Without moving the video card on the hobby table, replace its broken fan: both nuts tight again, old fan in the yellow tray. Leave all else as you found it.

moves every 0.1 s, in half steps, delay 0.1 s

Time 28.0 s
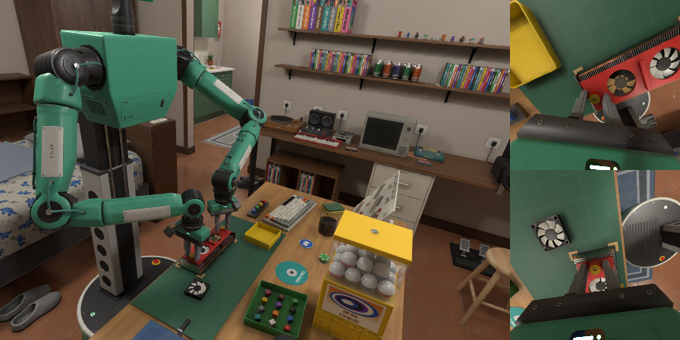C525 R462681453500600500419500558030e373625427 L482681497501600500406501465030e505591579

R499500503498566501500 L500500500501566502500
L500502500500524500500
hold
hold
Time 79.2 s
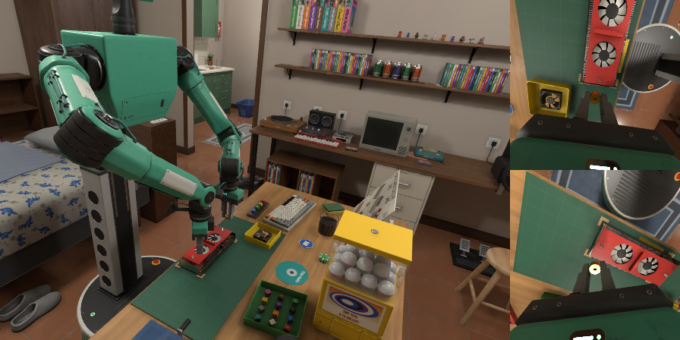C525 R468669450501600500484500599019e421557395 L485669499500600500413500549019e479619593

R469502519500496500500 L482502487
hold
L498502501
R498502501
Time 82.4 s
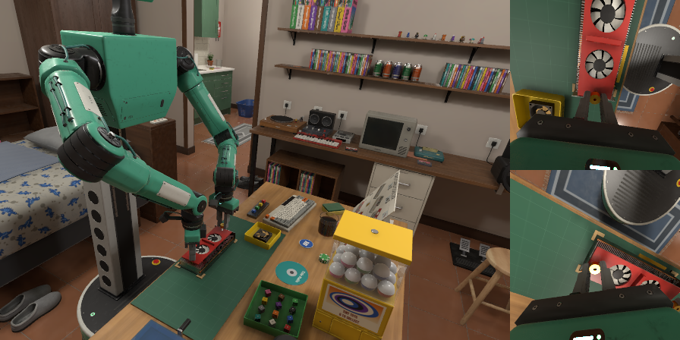C525 R463680453500600500482500598019e420566397 L483678496500600500413500549019e476621590

L498516501
L499516503
hold
L499504503
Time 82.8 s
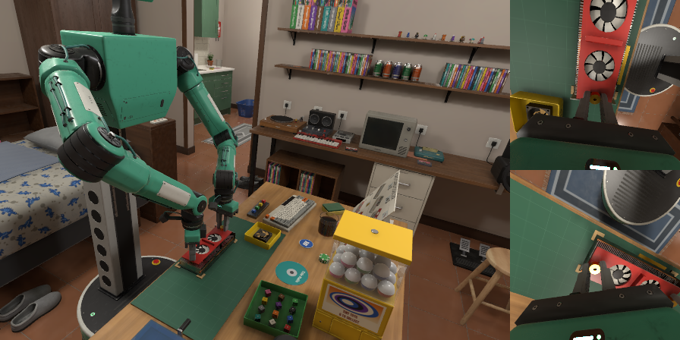C525 R463680453500600500482500598019e420566397 L482681496500600500413500549019e475622590

hold
hold
R499504503500548500500 L499504503500548500500e531478499
R499504503500596500500 L499504503502596499500
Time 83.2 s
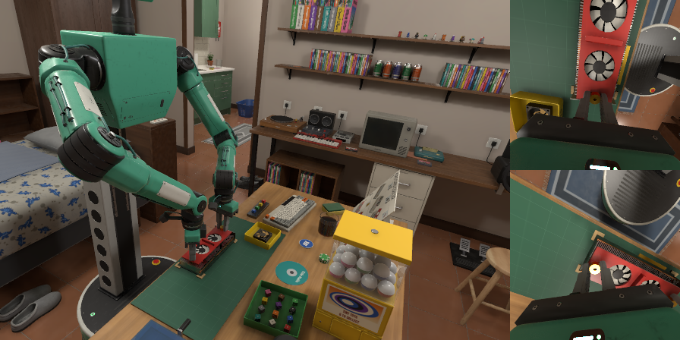C525 R463680453500600500486500599019e420566397 L482681496500600499415500553019e475622590

R499504503500612500500 L499504503502612499500
R499504503502614499500 L499504503502614499500e553458494
R499504503502614499500 L499504503502614499500
R499504503500614500500e473528496 L501504502500612500500
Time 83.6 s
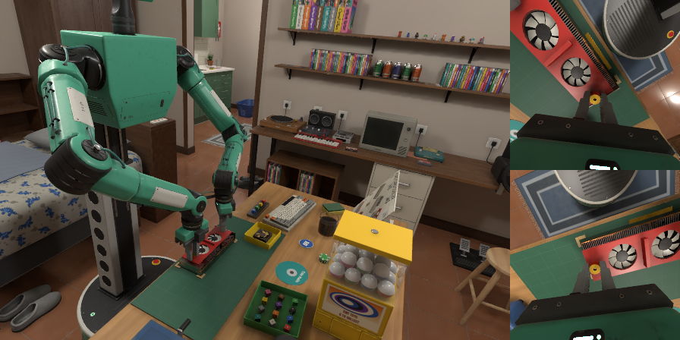C525 R463680453501600500565500576019e413573395 L482681496500600500483500599019e486614589

R499504503502614499500 L501504502500614500500
R500504504502616499500 L501504502502616499500e544454485
R500504504502614499500 L501504502502612499500
R500502504502614499500 L501504502501612497500
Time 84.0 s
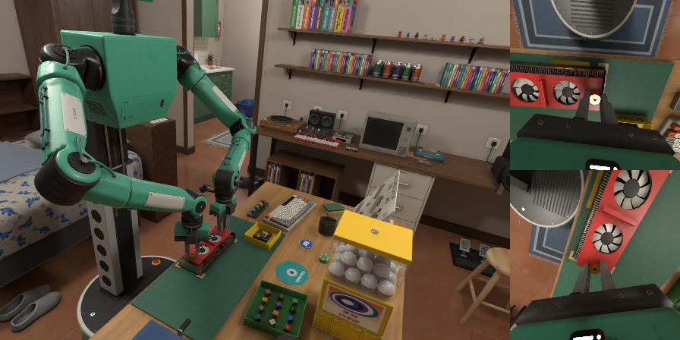C525 R463680453501600499600499502019e407581395 L482681497500600500563500577019e495605587

R500502504502616499500e472528504 L501504502499616498500e535454481
R500502504502614499500 L500504500500614500500
R500502504502614499500 L498504501501614497500
R500502504502616499500 L498504501499614498500
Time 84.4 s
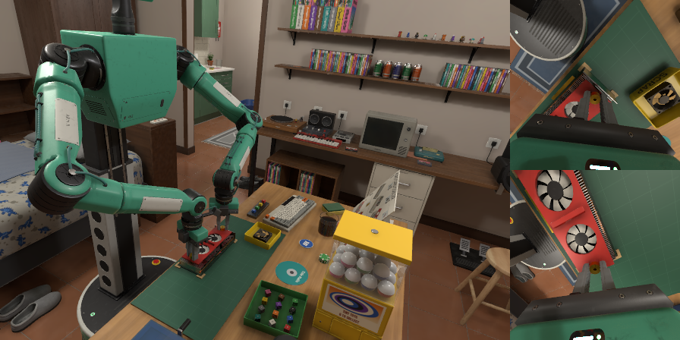C525 R463680453501600499567499425019e401588396 L483681497500600500600500503019e502596583

R500502504502616499500 L498504501500616500500e527454474
R502502504502614499500 L498504501502614499500
R502502504502614499500e479528511 L498504501499612498500
R502502504502616499500 L498504501499614498500
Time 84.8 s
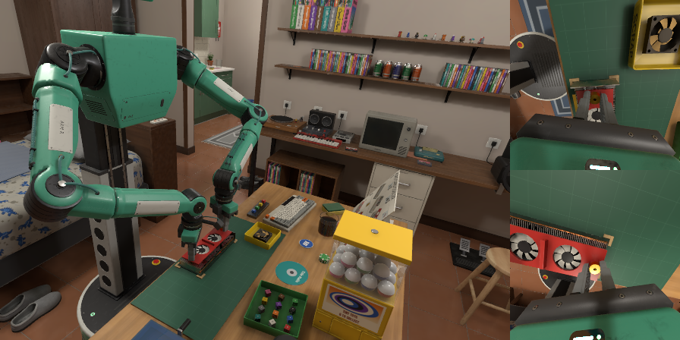C525 R462680453500600499486499401019e394595399 L483681497500600500567500425019e507588578

R502502504502614499500 L496504502501614497500e519456472
R502502504502614499500 L496504502499614498500
R502502504502614499500 L496504502500612500500
R502502504502616499500 L497504504502614499500
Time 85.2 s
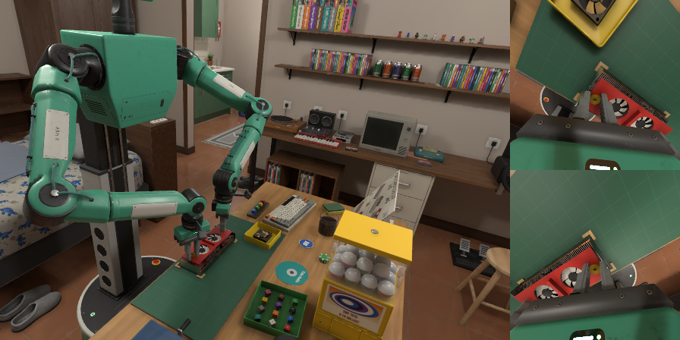C525 R462680453500600500416500446019e389602403 L483681497500600500487500401019e510580573

R502502504502616499500 L497504504500614500500e512458468
R502502504500608500500 L497504504500606500500
R502502504500568500500 L497502504502566499500
Re498500501
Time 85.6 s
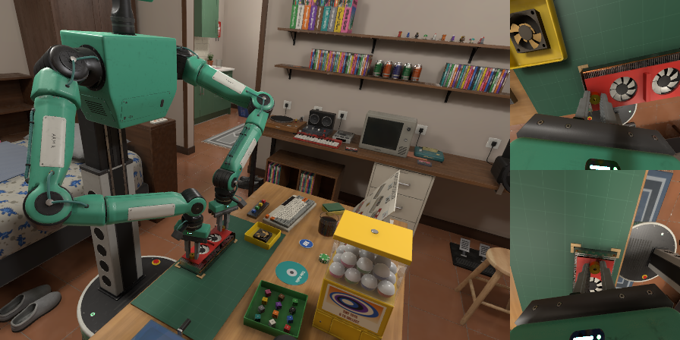C525 R462680453500600499402500522019e383610408 L483681497500600500420500440019e513572566

L497502504500502500500
hold
R501502502502502499511 L497502504500500500511
hold
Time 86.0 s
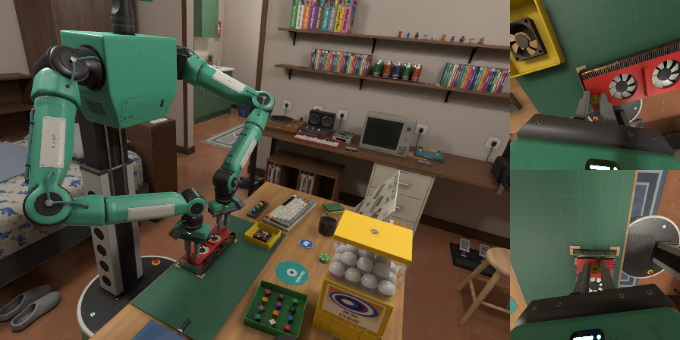C525 R462680453500600500403500526019e382611409 L483681497500600500418500443021e513571565

L499502503
hold
R499500503499492498500 L498502501500490500500
R498500501499452498500 L498500501500452500500
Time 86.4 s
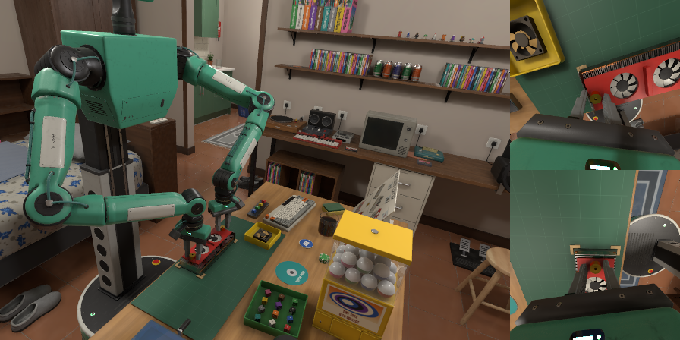C525 R463681453500600500403500526030e382611409 L483681497500600500418500443030e513571566

R498502501500410500500 L498500501500410500500
R499502503498390501500e534458470 L499502503500390500500
R499502503499386498500 L501502502500386500500
R500500500500386500500 L499502503500386500500e491530525
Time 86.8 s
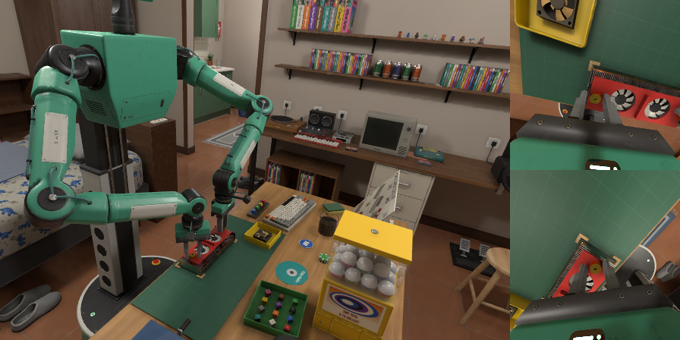C525 R463681454501600499408500461030e386606405 L483681497500600500471500404030e511577570

R498500501500386500500 L498502501499386498500
R498500501500386500500 L498502501499386498500
R498502501500386500500 L499502503500386500500e486532524
R499502503500386500500 L498502501498386501500
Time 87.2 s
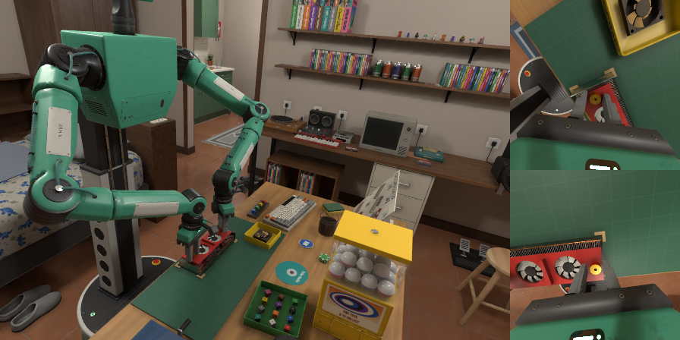C525 R463681453500600500470500405030e392598400 L483681497501600500554500416030e508585576

R498502501500386500500 L498502501498386501500
R498500501500386500500e531460485 L499502503500386500500e480534522
R500500500502386499500 L499502503500386500500
R501500502502386499500 L498502501500386500500
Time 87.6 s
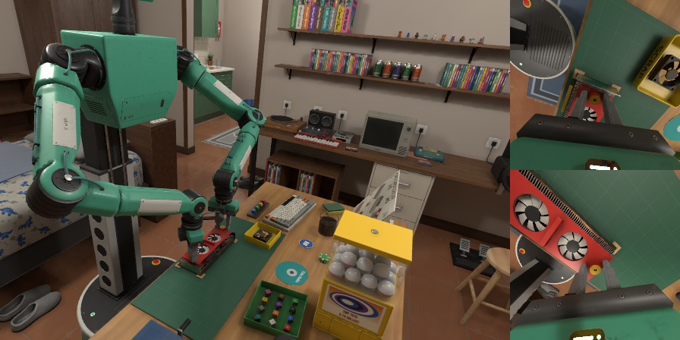C525 R463681453501600500553499415030e398591397 L483681497500600500599500486030e504593581

R499502503499388498500 L498502501500388500500e476532515
R498502501499386498500 L498500501499386498500
R498502501500386500500e536460494 L498502501499386498500
R498500501500386500500 L498502501498386501500
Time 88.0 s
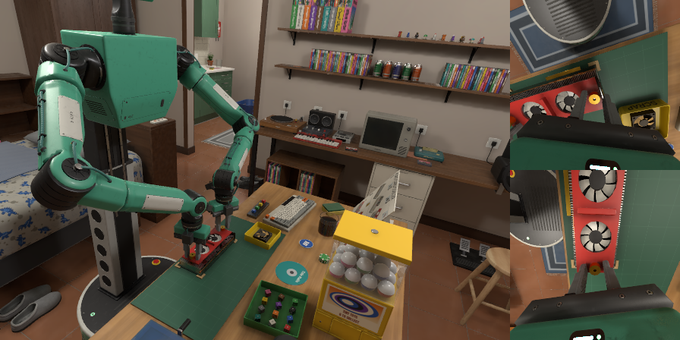C525 R463681453501600500599499485030e404584396 L482681497500600500575500566030e498601585

R498500501500388500500 L500502500498388501500e468534513
R498500501500386500500 L499502503500386500500
R498502501498386501500 L498502501500386500500
R498502501498388501500 L498502501499388498500e462534505
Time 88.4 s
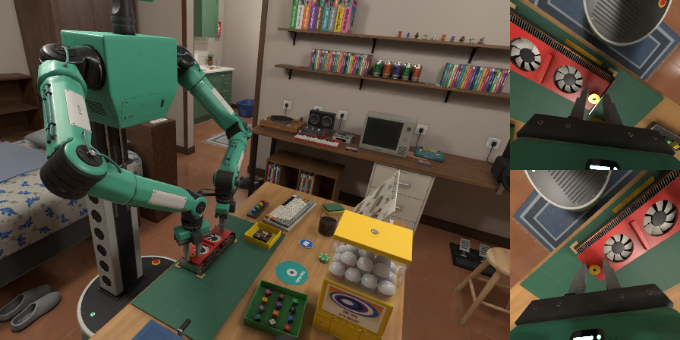C525 R463681453501600500576499566030e411576395 L483681497499600500498500600030e490610588

R499500503500388500500 L498502501499388498500
R500500500500386500500 L498502501499388498500
R498502501500396500500e534460509 L498502501500396500500e456532499
R498502501500434500500 L498500501500434500500
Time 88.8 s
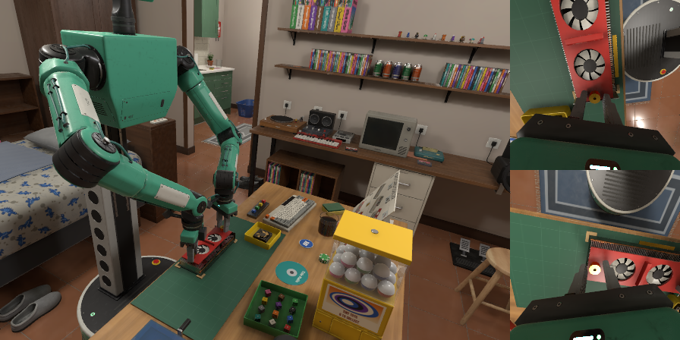C525 R463681453500600500501500600030e417569396 L482681497500600500424500565030e480619590

R500502500500476500500 L499502503499476498500
L498502501
R499500503
hold
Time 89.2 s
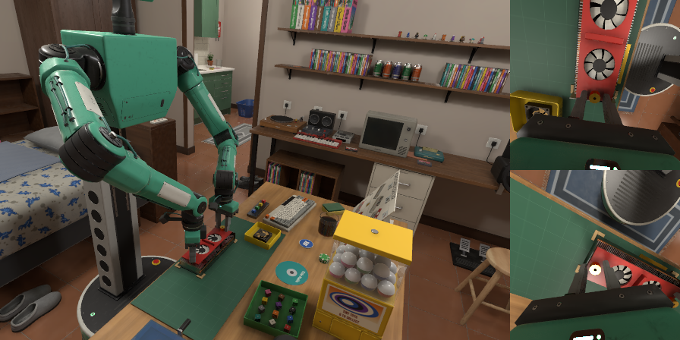C525 R463681453500600500481500598030e421566397 L483681497500600500413500549030e476621590

hold
R498500501500500500470 L498502501500500500470
hold
hold
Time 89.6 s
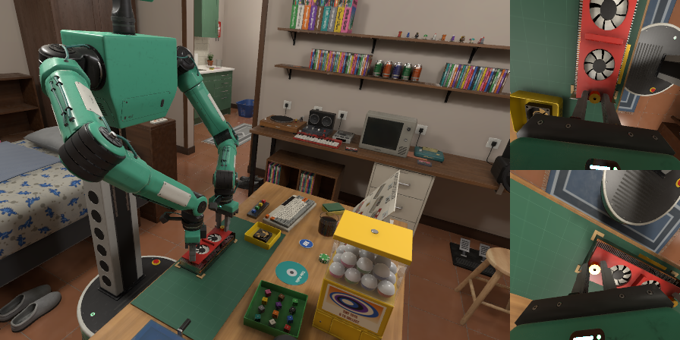C525 R463681453500600500481500598020e421566397 L483681497500600500413500549020e476621590

hold
R499500503500526500500 L498500501500526500500
R499500503500572500500 L498500501500572500500
R499500503500604500500 L497500499500604500500e554460495
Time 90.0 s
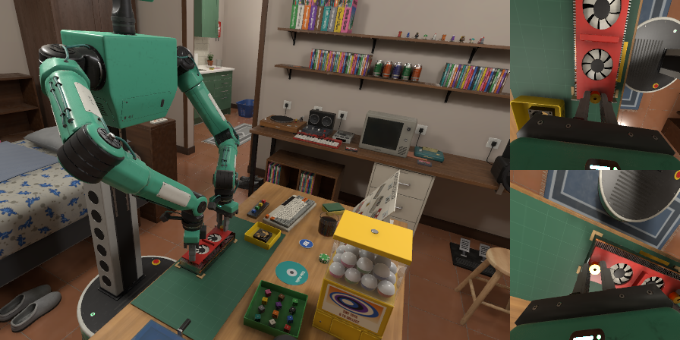C525 R463681453500600500497500600020e420567397 L483681497500600500421500562019e477621590

R499500503500612500500 L497500499500612500500
R499500503500612500500 L498500501500612500500
R499500503500614500500 L498500501502612499500e548456488
R500500504500616500500 L498500501502614499500
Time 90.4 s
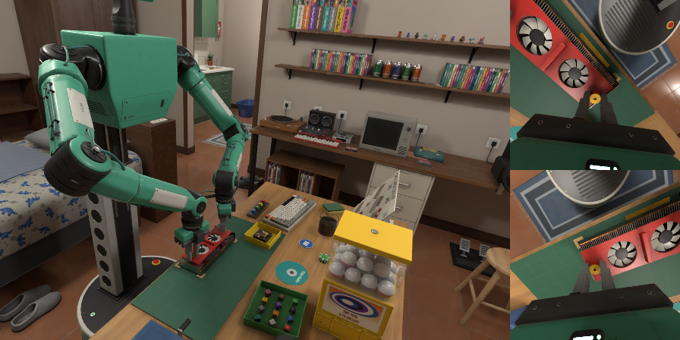C525 R463681453500600500572500569020e413574395 L483681496500600500494500600019e487613589

R500500504500614500500e474526498 L498500501502614499500
R500500504502612499500 L499500503502612499500
R500500504502614499500 L499500503500612500500e541456482
R500500504502614499500 L499500503502612499500
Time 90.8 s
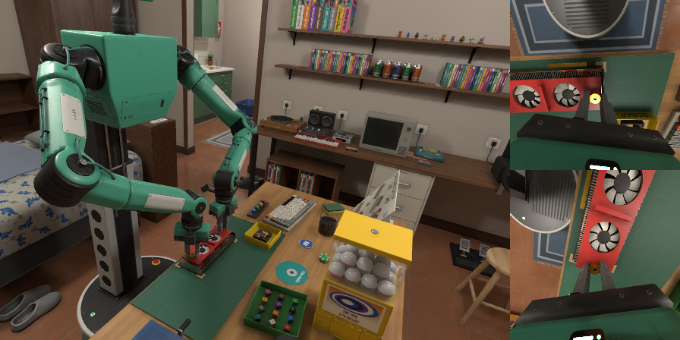C525 R463681453501600500599499490020e406581395 L483681496500600500572500570019e496604586

R500500504500614500500 L499500503502614499500
R500500504500614500500e475526504 L499500503502614499500e530456479
R500500504502614499500 L499500503501614497500
R500500504502614499500 L502500504500614500500
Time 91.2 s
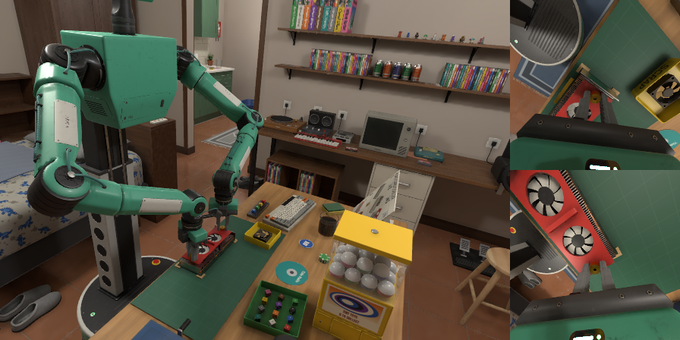C525 R462681453500600500557499418020e400589397 L482681496500600500600500491019e503595582

R500500504502612499500 L502500504502612499500e526454477
R500500504500614500500 L502500504501614497500
R500500504500616500500 L504500503501614497500
R499500503502614499500e477526512 L504500503499612498500e520456473
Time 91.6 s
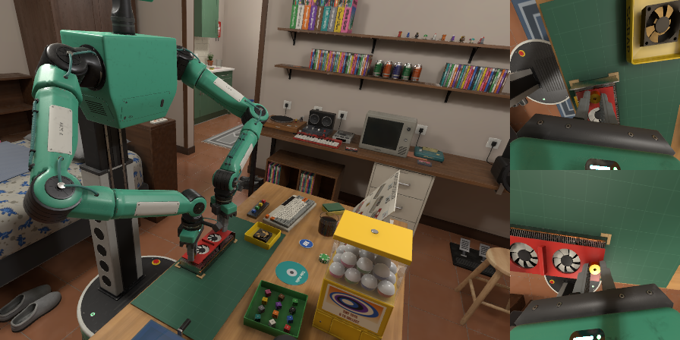C525 R462681453500600499475500403020e394596399 L482681497499600500558501419019e507587577

R499500503502614499500 L503500501499614498500
R499500503500612500500 L503500501499614498500
R499498503500612500500 L503500501499614498500
R499498503500612500500 L504500500498612496500e513456470
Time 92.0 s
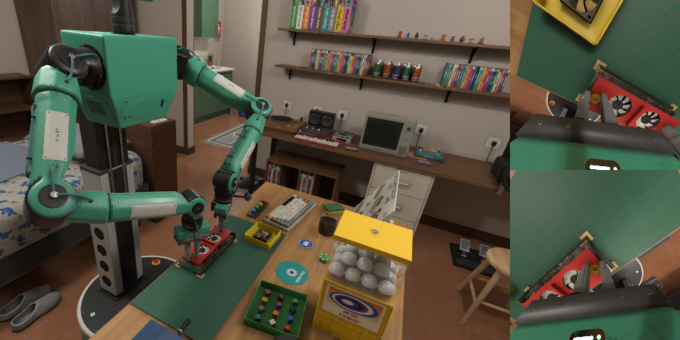C525 R462681453501600499410500456020e388603403 L482681497499600501476500403019e511579572

R499500503500614500500 L504500500498612496500
R499500503502590499500 L502500499499588498500
R499500503502542499500 L502500499499544498500
R499498503500510500500
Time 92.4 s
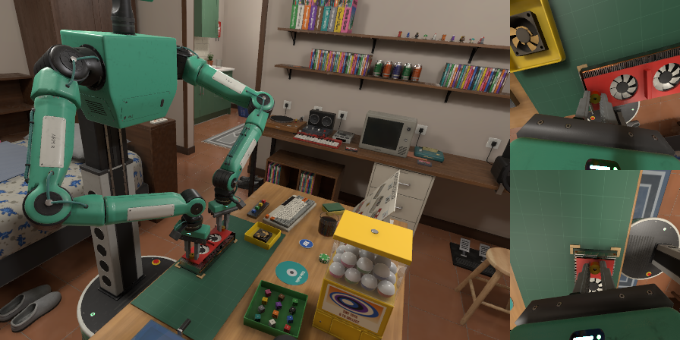C525 R462681453501600500403501525020e382611409 L483681497500600500419500442019e512572566

hold
hold
R499498503500500500511 L502500499499498498511
hold
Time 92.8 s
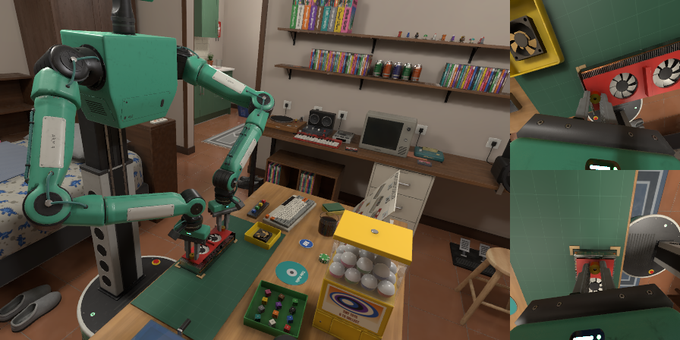C525 R462681453501600500404501527022e382611409 L483681497500600500418500443019e513571565

hold
L498502501500500500500
R498502501500474500500 L498502501500474500500
R498502501500428500500e523472476 L498500501500428500500
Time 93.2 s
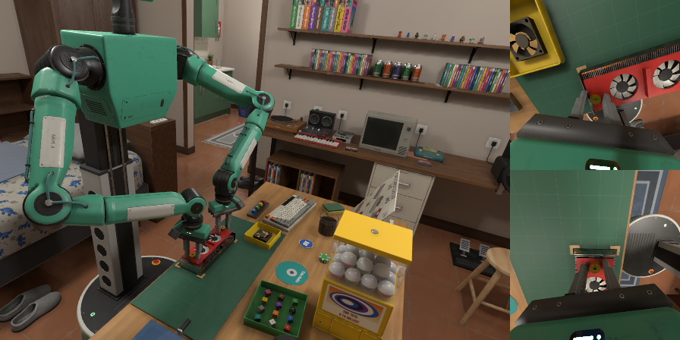C525 R462681453501600500403501524031e382611409 L483681497500600500419500441030e512571565

R498502501500398500500 L499500503500398500500
R501502502500386500500 L499502503498388501500e495528528
R499500503500386500500 L498502501498386501500
R498500501499388498500 L498502501500388500500
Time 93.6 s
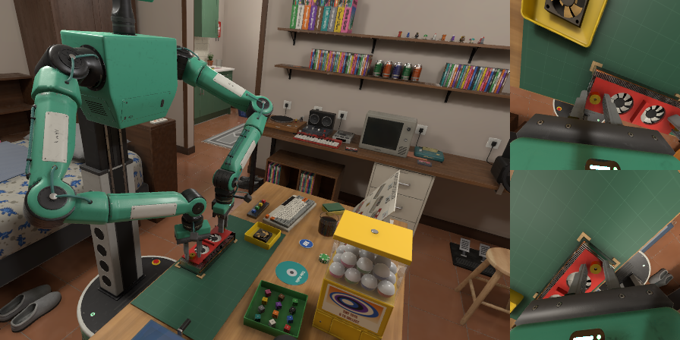C525 R463681453500600500413500451031e387605404 L483681497500600500481500402030e511577570

R498500501499386498500 L496502502500386500500
R498500501500386500500e532458480 L499502503500386500500
R498502501500386500500 L499502503500386500500
R499502503500386500500 L498502501500386500500e484530520
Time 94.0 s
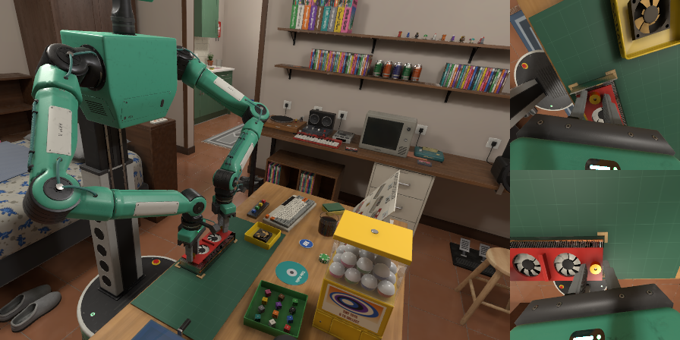C525 R463681453501600500481500402031e393597400 L483681497500600500562500422030e508586576

R499502503500386500500 L498502501500386500500
R500500500500388500500 L499500503499386498500
R498500501500388500500 L499502503499388498500e479534520
R499500503500388500500 L498502501498388501500
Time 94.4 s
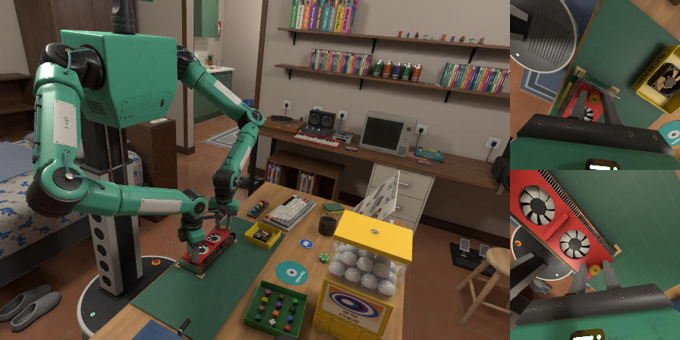C525 R463681453501600500562499421031e399590397 L483681497500600500600500497030e503594581

R501500502500386500500e534460491 L498502501498386501500
R498500501500386500500 L498502501500386500500
R498500501500386500500 L498500501500386500500e472532511
R498502501500388500500 L498500501500388500500
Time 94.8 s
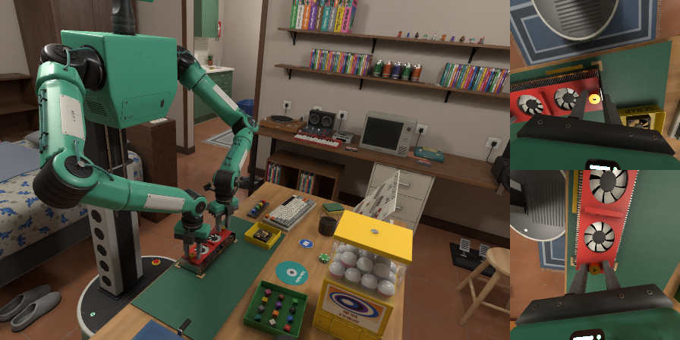C525 R463681453501600500600499495031e405583395 L483681497500600500568500574030e497603586

R500502500500386500500 L498502501499386498500
R498502501500388500500e534460500 L498504501499388498500e465536510
R498500501500388500500 L498502501498388501500
R498500501500388500500 L498500501498388501500
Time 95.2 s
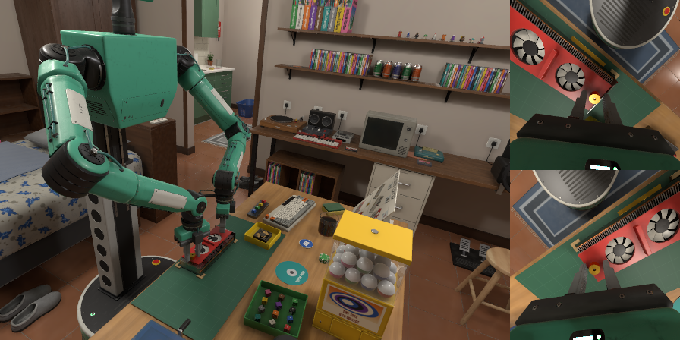C525 R463681453501600500569500573031e412575395 L483681496500600500488500599030e489611588

R498500501500386500500 L496502502499388498500e456536503
R498500501500386500500 L498502501499386498500
R499500503500412500500 L498502501500412500500
R500502500499458498500 L499502503500458500500
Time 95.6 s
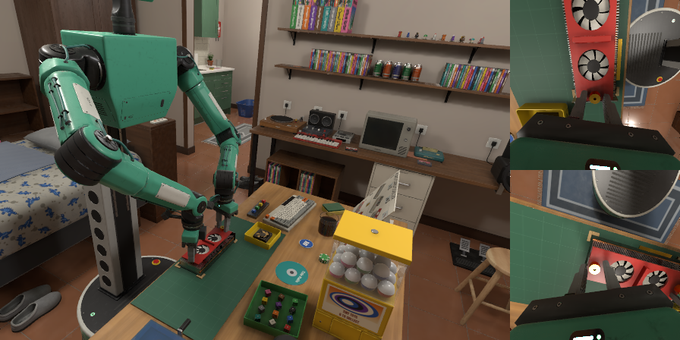C525 R463681453500600500492500600031e419568397 L482681496500600500418500558030e479619590

R498502501500490500500
hold
hold
R500500500499500498470 L498502501500500500470
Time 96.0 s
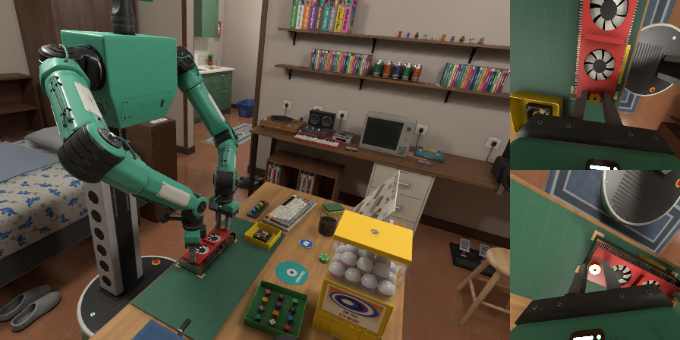C525 R463681453500600500481500598031e420567397 L483681497500600500413500549030e476621590

hold
R498502501
hold
R498502501500526500500e499498498 L498500501500526500500e521486497
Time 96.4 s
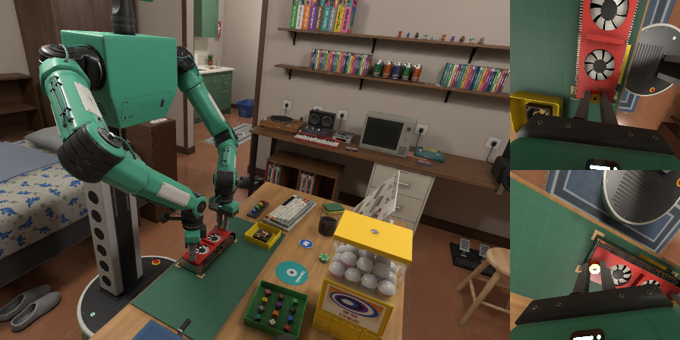C525 R463681453501600500481500598020e420567397 L483681496500600500413500549019e476621590

R498502501500572500500 L498502501500572500500
R498502501501604502500 L498502501500602500500e553460496
R498502501501612502500 L498502501500612500500
R499502503500614500500 L498502501502614499500
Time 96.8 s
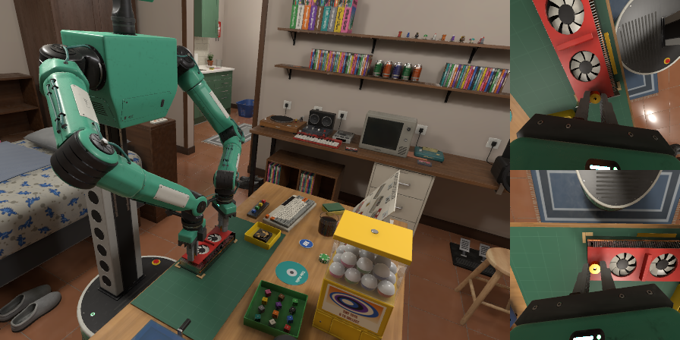C525 R463681453501600500538500593020e417570396 L483681496500600500453500588019e483616589

R499502503500614500500 L498502501502612499500e549458489
R499502503500612500500 L496502502500612500500
R499502503502612499500 L496502502500614500500
R500502504502612499500e473526501 L497502504500614500500e539456483
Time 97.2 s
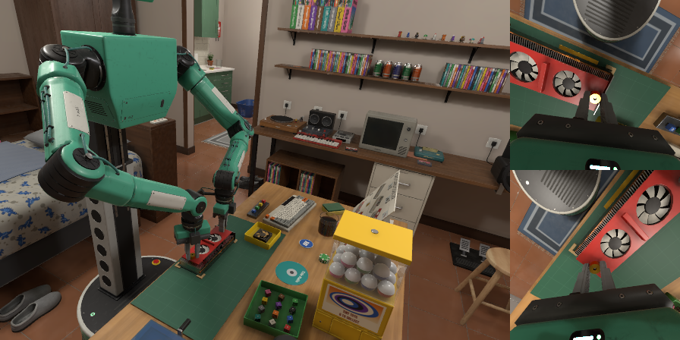C525 R463681453501600500595500533020e409578395 L483681496500600500536500593019e492608587

R500502504500614500500 L497502504502614499500
R500502504500614500500 L497502504502612499500
R500502504502614499500 L497502504502612499500e532456480
R500502504502614499500 L497502504502614499500
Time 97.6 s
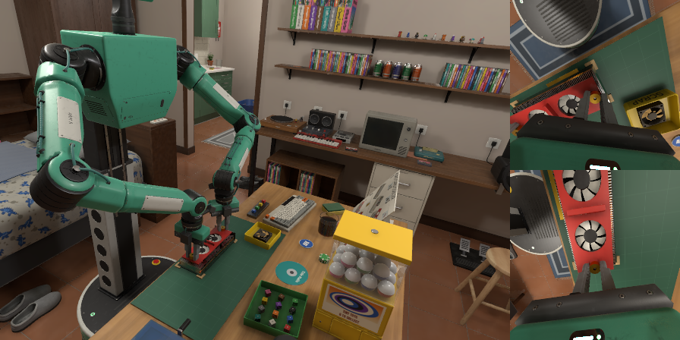C525 R462681453500600499586499449020e403585396 L483681496500600500594500533019e499600584

R500502504502614499500 L497502504502614499500
R502502504500614500500e479528507 L497502504502614499500e526458477
R502502504500614500500 L499502503501614497500
R502502504502614499500 L499502503499614498500
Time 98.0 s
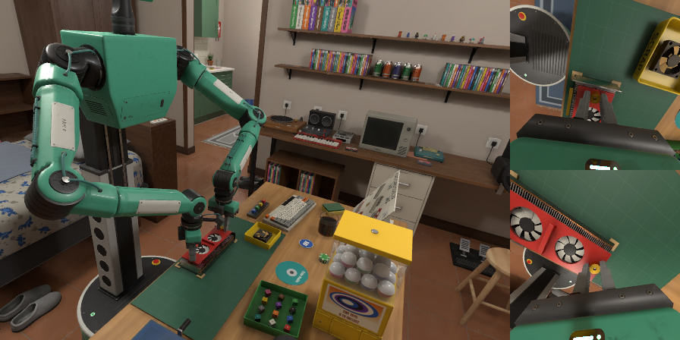C525 R462681453500600499518499402020e397592398 L482681496500600500587500450019e505591580

R502502504502612499500 L499502503500614500500e522454474
R501502502500612500500 L499502503501612497500
R501502502500614500500 L499502503501612497500
R501502502500614500500e477528517 L499502503500614500500
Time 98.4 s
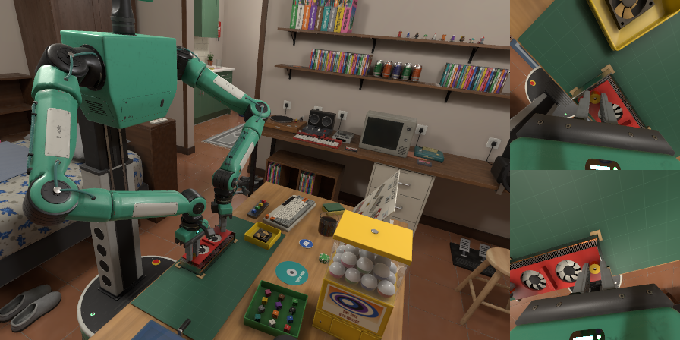C525 R462681453500600500437500423020e391600401 L482682497500600500519500402019e509583574

R501502502500612500500 L499502503500614500500
R501502502500612500500 L498502501499614498500e512456468
R499502503500614500500 L498502501499614498500
R498502501500588500500 L498502501501586497500
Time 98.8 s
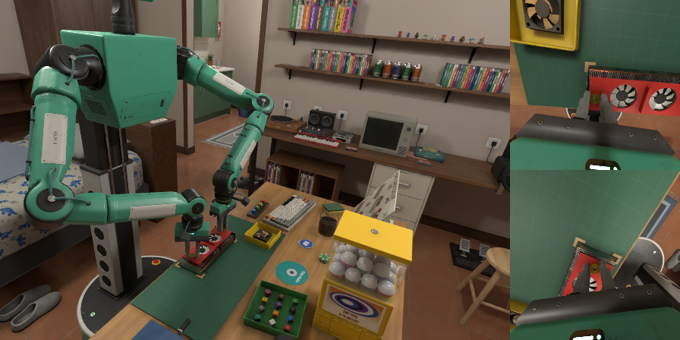C525 R463681453500600500400500497020e385607406 L482682497500600500438500422019e512574568

R498502501500542500500 L498502501500542500500
hold
hold
hold
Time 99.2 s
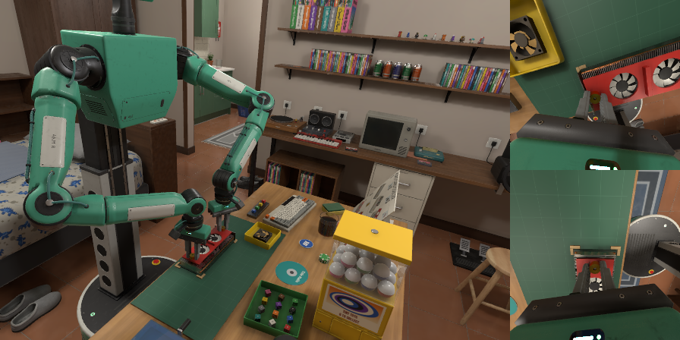C525 R463681453500600499404501527020e382611409 L483682497500600500418500443019e513571565

hold
hold
L498502501500500500500
hold
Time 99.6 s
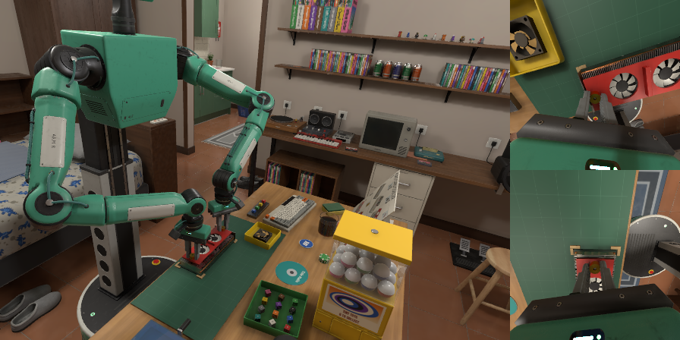C525 R463681453500600499404501526020e382611409 L483682497500600500418500443019e513571565

hold
R496504502500500500511 L498502501500500500511
hold
hold
